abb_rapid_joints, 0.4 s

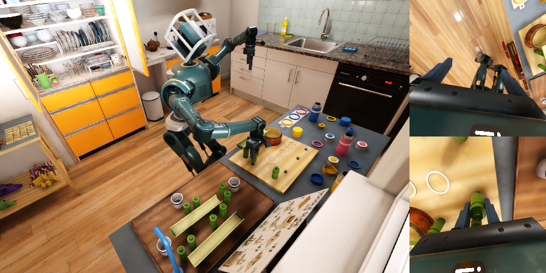R joints 84 43 -99 94 -96 78 -103, 483 -207 97, 0 0 -100, -42 -91 0, 30. L joints 145 80 -109 119 -63 116 -116, 302 359 388, 1 0 -100, 34 -94 1, 110. Torso joints 364. Base. Camera 596 -1062 896, -34 71 -62, 92 39 -6
T_ROB_R: MoveAbsJ [84.0,43.1,-98.8,94.5,-95.5,77.5,-102.8], vmax, fine, tool0;
T_ROB_R: g_MoveTo 30.4;
T_ROB_L: MoveAbsJ [145.4,79.8,-108.9,118.9,-63.0,115.7,-116.3], vmax, fine, tool0;
T_ROB_L: g_MoveTo 110.0;
Set_torso [364.2];
Set_base [0.0,0.0,0.0];

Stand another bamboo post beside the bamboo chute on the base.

T_ROB_R: MoveAbsJ [81.9,42.7,-99.6,93.3,-97.1,75.4,-103.1], vmax, fine, tool0;
T_ROB_R: g_MoveTo 24.0;
T_ROB_L: MoveAbsJ [145.4,79.9,-108.9,118.9,-63.0,115.7,-116.3], vmax, fine, tool0;
Set_base [-0.1,0.0,0.0];
